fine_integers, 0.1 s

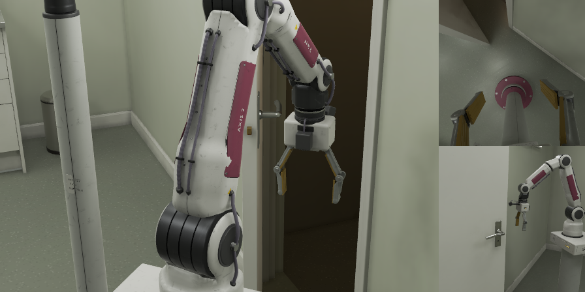R 437 -62 956, 3 -1 -100, 1 -100 1, 111. Camera -839 -443 1612, 84 39 -38, 42 -91 -2
43691,-6209,95615,31334,225,529,11096

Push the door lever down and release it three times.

45380,-1198,98115,31191,765,1865,7106
